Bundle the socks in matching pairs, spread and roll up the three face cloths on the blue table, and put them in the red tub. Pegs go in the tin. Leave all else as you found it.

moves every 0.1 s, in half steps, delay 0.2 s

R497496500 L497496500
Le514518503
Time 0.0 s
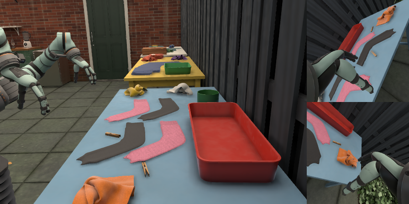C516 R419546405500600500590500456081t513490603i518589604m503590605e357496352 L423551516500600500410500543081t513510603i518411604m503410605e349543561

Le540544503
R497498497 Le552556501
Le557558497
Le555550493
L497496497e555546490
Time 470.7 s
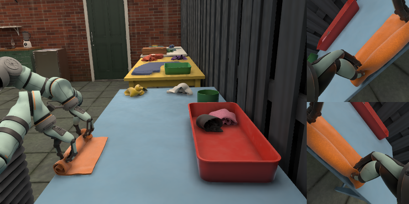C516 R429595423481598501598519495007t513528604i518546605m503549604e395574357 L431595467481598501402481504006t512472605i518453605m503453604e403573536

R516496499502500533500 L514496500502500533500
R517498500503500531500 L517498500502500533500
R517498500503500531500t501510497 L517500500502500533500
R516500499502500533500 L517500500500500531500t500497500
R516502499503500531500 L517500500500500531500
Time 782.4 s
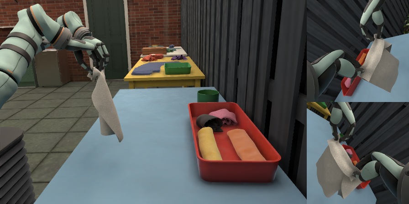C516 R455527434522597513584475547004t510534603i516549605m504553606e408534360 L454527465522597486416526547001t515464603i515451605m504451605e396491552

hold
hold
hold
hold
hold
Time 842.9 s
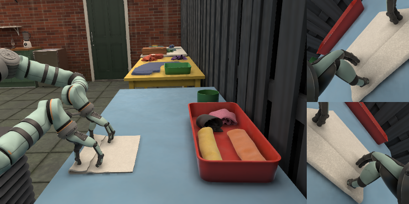C516 R445600425496600500600504495051t513508604i518572605m503571605e393570359 L447601467496600500400496505053t513494604i518428605m504428605e406556541

R494502500500500500500t500492500i500508500m500508501 L494502500i500492499m500491500
R494502500t500493500i500508500m500508501 L493502501500500500500t500507499i500492499m500490499
R494502500500500500500i500506499m500507500 Li500494499
R494502500t500494500i500506499m500508500 L496502501t501506499i500494499m500492499
R496502499500500500500t500497500 L494500500500500500500i500497500m500494500
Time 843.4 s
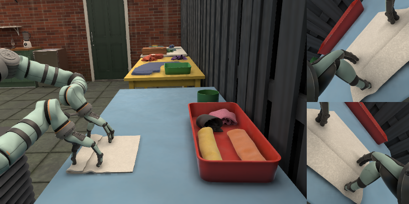C516 R444601426497600500600503495070t513497604i518580605m504579605e393571359 L446601467497600501400497505071t513503604i518418605m504420605e405557541

R496502499t500497499i500505499m500507500 L494500500t501505500i500496500m500493501
R493502499t501500500i500499500m500502500 L494500500t500503500i500498500
R493500499500500500500t500503501i500496501m500499500 L493500501500500500500t500500501i500498500m499495500
R494500500t500504501i500496501 L493500501t499497501m499497500
R493502501t500502501i500500501m499499501 L493500501t500498501m499497500
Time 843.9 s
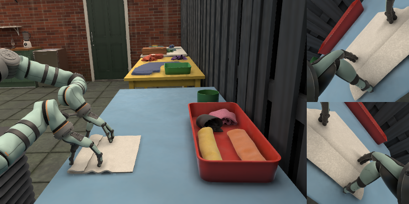C516 R443601425498600500600502495080t513493604i518585604m504586605e392571359 L445601467498600500400498505081t513509603i518413604m504412605e405557541

R492500500t500499500i500502501 L493500501i500502500
R492500500t500497500i500502501m500500501 L493500501500500500500t500501500i500501501m500498500
R492502500i500502500m500500501 L494500500m500499500
L494500500m500501501
L494500500i500501501m500503501
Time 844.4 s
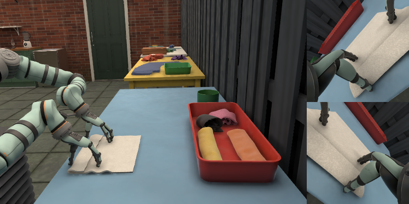C516 R442601425498600500600502495081t513493604i518585605m504587605e391572358 L443601468498600500400498505081t513508604i518412604m503408605e405557542

Li500502501m500504501
Rm500497500 Lm500505500
Lm500506500
Rm500496500 Li500502500
Ri500499500 Lm500504501
Lm500504501
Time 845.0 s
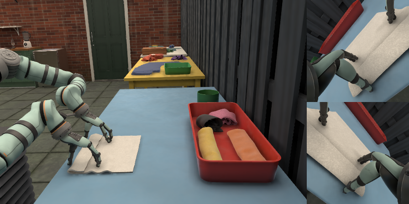C516 R441601425498600500600502495081t513493604i518587605m504588605e391572358 L443601468498600500400498505081t513508604i518413605m503411605e405557542

Rm500496501
R496500501 Lt500499500i500502501m500504501
R494494500 L497494500m500504501
R494490500t500504501i500495501m500495501 L497490500t500496500i500506501m500505500
R496490501t500510500i500490500m500491500 L499488499499500501500t500491501i500510501m500508500
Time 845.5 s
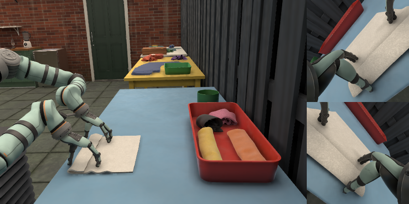C516 R441601426498600500600502495081t513493604i518587605m504586605e391572358 L443601468498600500400498505081t513508604i518414605m503413605e405557542

R496490501t500513500i500487500m500488500 L497488500t500487501i500511500m500512500
R499490499i500489500m500489500 L500490500t500488500i500509499m500512500
R501490499t500510500i500488500m500488500 L503492500t500490500i500508499m500512500
R503492500t500512500i500488500m500488500 L503492500t500490500i500510500m500512500
R503494500t500512500i500488500m500488500 L503492500t500489500i500512500m500512500
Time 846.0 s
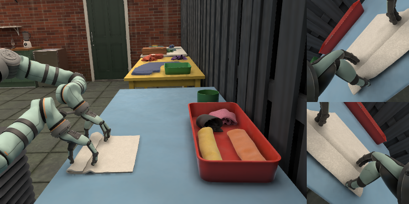C516 R441599426498600500600502495056t513505605i518573605m504573606e392571358 L443599468498600500400498505056t513496605i518427606m503426605e405556542

R503494500501500501500t500511500i500489500m500488500 L503494500501500501500t500490500i500512500m500512500
R503494500t500510500i500495500m500494500 L503496500t500490500i500506500m500506500
R503496500t500499500m500499500 L501496499499500501500t500496500i500505500m500505500
R503496500t500507498i500493498m500496498 L501494499t500495500
R503494500499500501500t500502500i500498500m500498500 L503496500t500496499i500503499m500502499
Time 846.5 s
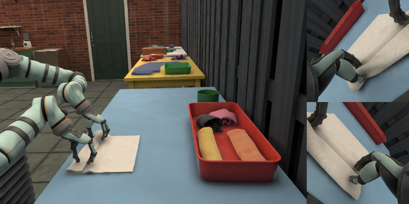C516 R442598425497600501600503495023t513520605i518556605m504556606e392570359 L444598468497600500400497505026t513481605i518443605m503444606e406555542

R503496500t500505499i500498499m500498499 L503496500501498501500t501488497i500508498m500505498
R503496500t501510497i500495498m500497499 L503496500t501482494i500512496m500507497
R503496500501500501500t500501500i500500501m500499500 L504498499t501487496i500508498m500505499
R503498500t500505499i500497500m500498500 L504498499499502501500t500495499
R501498499t499495502i500503501m500502501 Lt500499500i500501501m500501501
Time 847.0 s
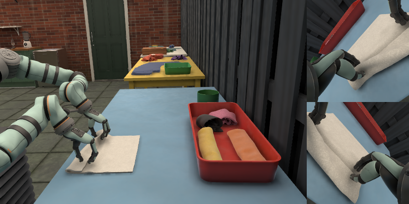C516 R443597426496600500600504495013t513527603i518552604m504553604e393570359 L446597467496600500400496504006t514469603i518452603m503450604e406555541

R503498500499500501500 L501498501501500501500t499500500i500500501
R503498500500500503500i500503501 L503498500t499501500
R503500500500500503500 L504500499500500503500
R504500499500500503500 L504500499t500501501
R504500499500500503500 L503498500500500503500t500501501i500499500
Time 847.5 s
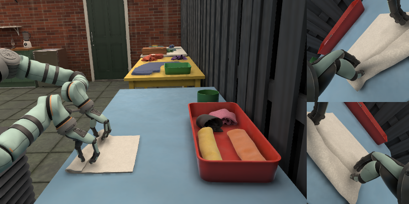C516 R445598426494600500600506495016t513525604i518553605m504554605e394569360 L447598467494600500400494505006t513470603i518451605m503451605e406555541

R503500500500500503500 L503500500
R503500500500500503500 L503502500500500503500
R503500500501500504500 L503502500500500506500
R500502500 L500502500t500501500
R497504500 L497504500
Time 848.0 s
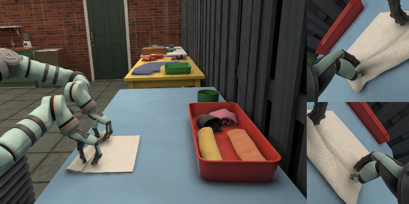C516 R446599425491600500599509495017t512524605i518554606m504554605e395569360 L448599467491600500401491505008t513472604i518450605m503451605e407555540

R497506500 L497506500
R496508501 L497508500
hold
R496504499
hold
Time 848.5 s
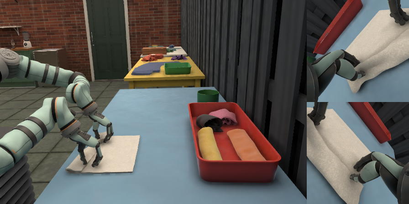C516 R446600425490599501599510495017t512524605i518554606m504554605e394569360 L449601467490599500401490505009t513472604i518450605m503451605e407556540

hold
R496504499499500499500t501497500i500503500m499503501 L494502500500500497500
R494506500i500504500 L492502500500500494500t500501501i500499501m500498501
R493506499500500497500t500493500i500507500m499507501 L492502500t500506501i500493501m500493501
R492506500500500497500t500495500i500506500m500506500 L492502500500500497500t500504501i500496501m500495501
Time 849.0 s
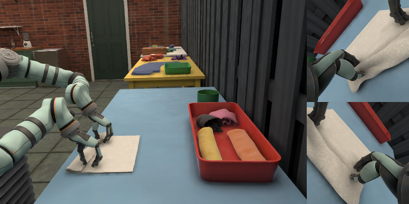C516 R446600425491600500599509495017t513524604i518554605m503554605e394570360 L448601467491600500401491505008t513471604i518450605m503451605e406556540

R492506500499500499500t500490500i500510500m500510500 L492502500t500511500i500491500m500490500
R493504499499500499500t500492500i500508500m500508500 L494502500501500499500t500506500i500496500m500496500
R493504499t500488500i500511500m500511501 L494502500t500512500i500491500m500491500
R493504499499500499500t500488500m500509501 L493502501500500497500t500509501i500493500m500493501
R492504500t500485501i500511501m500511501 L493502501t500515501i500487500m500487501
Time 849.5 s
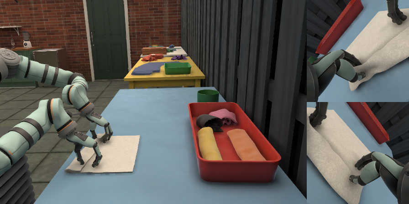C516 R445601425494600500600506495028t513520603i517561604m503561604e393571360 L447601467494600500400494505019t513476604i518445605m503444604e406557541

R492504500t500485501i501510501m500510501 L493502501t500512501i500490501m500491501
R493504499501500499500t500486500i501511500m500511501 L494502500t500516500i499486500m500487500
R496504499t500488500i501511500m501510501 L494502500500500500500t500505500m500491500
R496504499t500491499m501509500 L494502500t500502500i500487499m500488500
R494504500t500492499i500509499m500510500 L496502501499500499500t500501500i500489499m500489500
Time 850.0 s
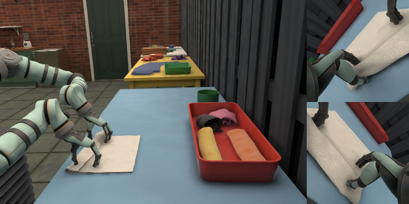C516 R443601425496600500600504495055t513504604i518572605m504572605e392571359 L445601467495600500400495505052t513494605i517430605m503430604e405557541

R494504500499500499500t500497500i500503500m500505501 L496502501t500501500
R494504500t500503501i500498501m500501501 L494502500500500500500t500502500i500493499m500492500
R493504499t500502501 L494500500i501497500m500495500
R492504500t500504500i500496500m500499500 L494500500t500503500i501497500m500495500
R492504500t500502500i500497500 L493500501t500503500m500497501
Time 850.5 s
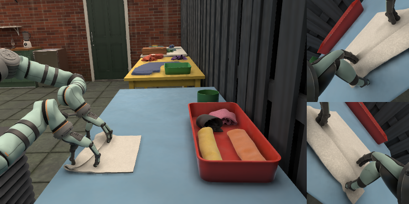C516 R442601426497600500600503495061t513502604i518576605m504576605e392572359 L444601467497600500400497505063t513495605i517419604m503420604e405558542

R492504500500500500500t500498500i500501500m499502500 L493500501501500499500t500504500m500497501
R492504500t500495500i500504500m499503500 L494500500i500500501
R490504499t500497500i500502500m500501500 L493502499t500504500i500499501m500498501
Rt500492500i500506500m500505501 L492502500i500502501
R493504499500500500500t500494500i500503500m500503501 L492500500t500504500i500502501
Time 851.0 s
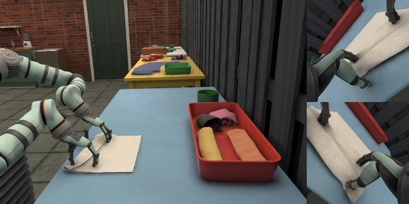C516 R441601426497600500600503495061t513504605i518576605m503577605e391572359 L443601467498600500400498505071t513499605i518416604m504416605e404558542

R492504500t500489499i500507499m500506500 L493502501i500503501
R492506500t500489498i500507499m500506500 L494502500m500502501
Rt500488498m500506500 Lm500504501
Lm500505500
R499504499t500501501 L497502500i500503500m500506500
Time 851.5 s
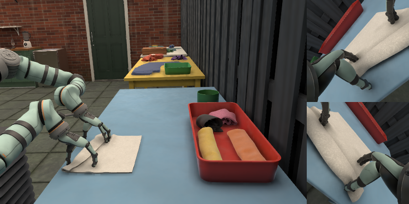C516 R439601426498600500600502495075t513495604i518583605m504582605e390573359 L441601468498600500400498505077t512504605i518417605m504413605e404558542

Rt500505501 Lm500506500
hold
Rt500506501i500496501m500499500 Lm500504501
Rt500510502i500491502m500496501 Li499501501
Rt500513502i500489502m500494501 Lm499504501
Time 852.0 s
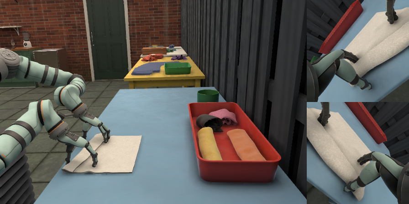C516 R439601426498600500600502495075t513496605i518584605m504583605e390573358 L441601468498600500400498505073t512504605i518419605m504417605e404558542

Rt500508501i500492501m500495500
Rt500503500m500497500
Rt500498499i500497500 Lm500503500
Rt500496499i500498500 Li500500499
R497500500t500495499 L497498500i500499499
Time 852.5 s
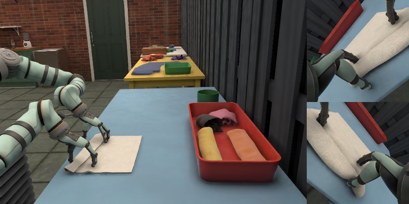C516 R439601426498600500600502495060t513507606i518579606m504579605e390573358 L441601467498600500400498505073t512504605i517419606m503418605e404558542

R497496500i500498500 L497494500m500502500
R497488500500500500500i500499500 L497486500500498500500
R496480499i500499500 L497478500499498499500t500499500i500502500m500503500e507486501
R496476499500502497500t500505500i500496500m500497500 L497474500500500497500t500494500i500508500m500507500
R497474500t500513500i500491500m500495500 L497474500500500497500t500489500i500513500m500511500
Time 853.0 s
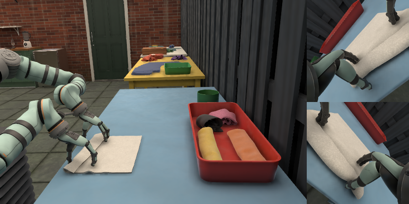C516 R439599426498600500600502495064t513502605i518578606m504579605e391573358 L441599467498600500400498505072t512504605i517418605m503421605e404558542

R490476501500500497500t501519499i500487500m500493500 L493476501500500497500t500489500i501513500m500512500
R483480500t500497499i500500499m500498500 L490482501500500497500t500490500i501510500m500505500
Rt500497499i500499499m500494500 Lt500490500i500505500m500505500
R494496500t499500500i500496500 L496494499t500499500m500502500
Rt500504500i500494500m500495500 Lt501494499i500506499m500505499
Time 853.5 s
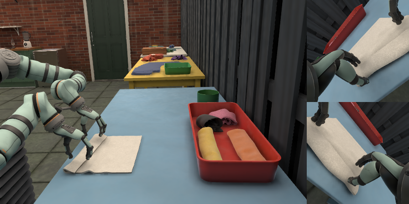C516 R437594426501600500600499495047t513512605i518570605m504573605e392572358 L440594468501600500400501505044t513491605i518434605m503433605e406554543

Rt500504500i500495500m500495500 Lt500498500i500501500m500502500
Rt500501500i500499500m500499500 Lt500495499i500503500m500502500
R497496500t500508499i500495500m500497500 Lt500499500i500500501
Rt500499500i501500500m500499500 L500496500t500496500i500504500m500505500
Rt500507499i500495499m500496499 L504496501t500496500i500505500
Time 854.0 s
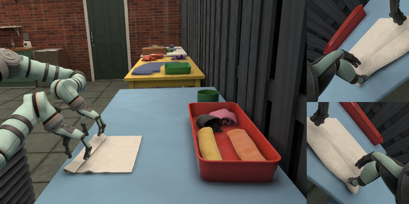C516 R437594426500600500600500495039t513514605i517564605m504567605e392572358 L440594468501600500400501505034t513484604i518438605m503437605e406554543

Rt500498500i500502500m500498500 L510496501t500496500i500505500m500505500
L513496501500500503500t500496500m500504500
L516496501t500496500
L518496501500500503500i500503500m500501500
L520498500500500503500t500492498i500507498m500503499
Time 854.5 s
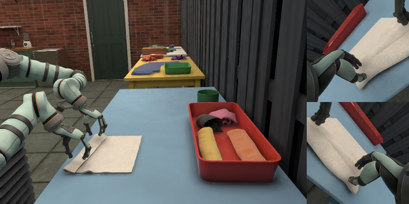C516 R437594426500600500600500495035t513516604i518563605m504563605e392572358 L443593468499600500400499505023t513479604i518444605m503444605e406554543

L518498501500500503500t499500500i500501500m501500500
L516498501501500504500t500501500i500498500
L516500501500500506500i500496501m500499501
L516508499500500506500
L514514497500500506500
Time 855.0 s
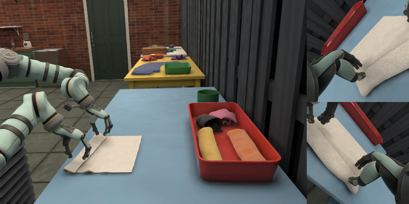C516 R437594426500600500600500495036t513515604i518564605m504563605e392572358 L448593468495600500400495505019t513476604i518446605m504445605e407553542

L508516500500500506500
L503516500
L500516500
L497514500500500500500
L497508500
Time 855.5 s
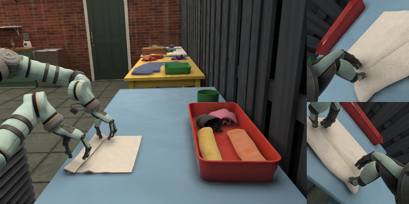C516 R437594426500600500600500495036t513515604i518564605m504563605e392572358 L451598468491600500401491505020t513477604i518445605m503445606e407554540

L497504500
L497502500
Lt500500501
hold
hold
L497500500501500499500t500502501i500498500m500497500
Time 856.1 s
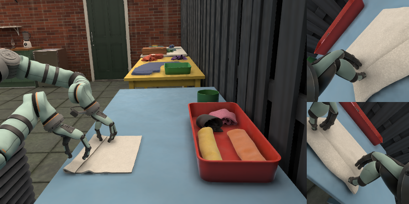C516 R437594426500600500600500495036t513515604i518564605m504563605e392572358 L451600468491600500401491505020t513477604i518444605m503445605e407555540

L494502500500502497500t499503500i500497500
L493502501500502497500t499507500i500493500m500493500
L493502501500500497500t500505500i500497500m500496500
L492502500500500497500t500510500i500492500m500492500
L492502500500500497500t500508500i500495500m500494500
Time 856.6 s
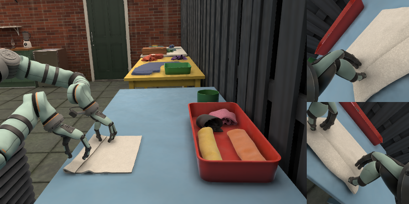C516 R437594426500600500600500495036t513515604i518564605m504563605e392572358 L450600468493600500400493505025t512479605i518441605m503441605e406556541

L492502500t500513500i500490500m500490500
L492502500i500493500m500494500
L493502501501500499500t500514499i500490500m500491500
L493500501t501511499i500491500
L493500501499500499500t501511499i500489499m500491500
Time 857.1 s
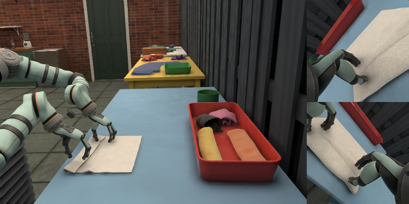C516 R437594426500600500600500495036t513515604i518564605m504563605e392572358 L449601468495600500400495505041t512487604i517435605m503433604e406556541

L493502501t501510499i500489499m500491500
L493500501t500507500m500493501
L493500501501500499500t500507500i501491500m500492501
L494500500t500504500i501494500
L493500499t500503500i501499500
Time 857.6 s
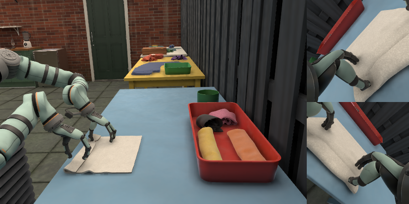C516 R437594426500600500600500495036t513515604i518564605m504563605e392572358 L448601468496600500400496505064t513500603i517423604m504424604e405557542

L492500500500500500500t500499501i500503501m500499501
Lt500496501m500502500
L492502500500500500500
L492502500t500500501i500499500m499500500
L492502500500500500500t500502500i500498500m500498500
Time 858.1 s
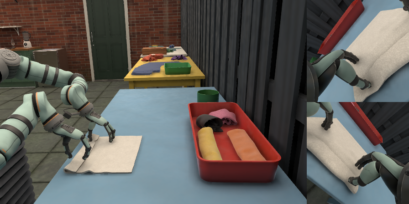C516 R437594426500600500600500495036t513515604i518564605m504563605e392572358 L446601468497600500400497505066t513500604i518422605m504422605e405557542

L492502500
L490502501500500500500t500504499i500498500m500497500
L492502500t500504500i500498501m500497501
Lt500505500i500498500
L494502500t500505500i500499500
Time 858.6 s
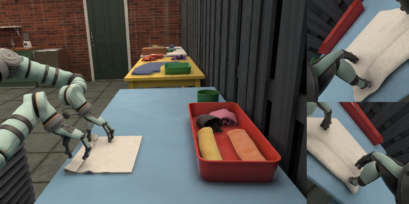C516 R437594426500600500600500495036t513515604i518564605m504563605e392572358 L445601468498600500400497505070t513501604i518418605m504419605e404558543

hold
L497502500500500500500t501504499
Lt501500500i500502500m500501500
Lt501493501i500505501m500502500
Lt501487501i500509501m500505500
L497498500t501481501i500512501m500506500
R496498501 L500496500500500497500t501482500i500511501m500506500
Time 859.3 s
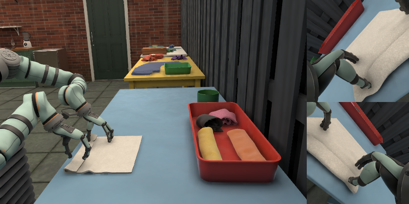C516 R437594426500600500600500495036t513515604i518564605m504563605e392572358 L445600468498600500400498505069t512501605i518420606m503419605e404558543

R493498501 L500492500t501487499i500508500m500505500
R493496501 L497486500500500497500t500496499i500503499
R492496500 L494478500500500497500t500495498i500506498m500509499
R490496501500500497500 L492474500t499502499i500503499m500502500
R490496501 L490476499i500502500m500505500
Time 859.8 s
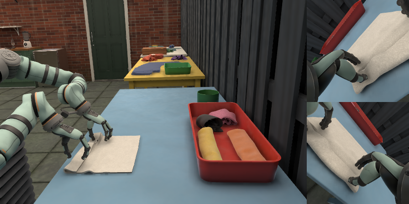C516 R436594426500600500600500495036t513515604i518564605m504563605e391572358 L445598468499600500400499505040t513483605i518433606m504427605e405557543

R492498500 L487482499500500497500m500505500
R492498500 L482486499m500505500
R492498500 L475490497t500498500i500502500m500499500
R492498500 L473492496500500497500t500501500i500501500m500502500
R490496499500500497500 L475496497t500501500
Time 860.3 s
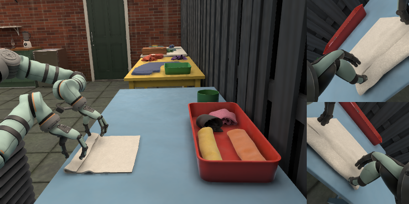C516 R434594426502600500600498495036t513515604i518564605m504563605e391573358 L441594468501600500400501505036t512485604i518436606m504435605e405555543

R489498500 L475498500m500502500
R490498501 L475500500
R493498501 L477502500
R494498500 L482502501500500497500
R494498500500500497500 L486502500
